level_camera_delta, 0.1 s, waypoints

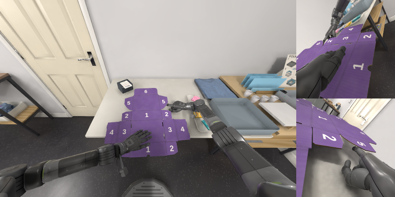R 200 641 529, -33 93 18, -82 -37 43, 0, tips 32 78 95, 27 143 97, 5 40 64, -10 38 59, -22 37 54. L -53 634 240, 23 96 19, -73 29 -61, 28, tips 55 -104 74, 26 -140 102, 5 -153 102, -17 -144 98, -40 -123 85. Base. Head 0 41. Camera 1409, 0 68 73, 100 0 0

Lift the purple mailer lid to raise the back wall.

R500500500t500500500i500500500m500500500r500499501l500500500 L522507546500499500500t501500500i501496495m500500501r500500500l500501501 B500500500 E499500
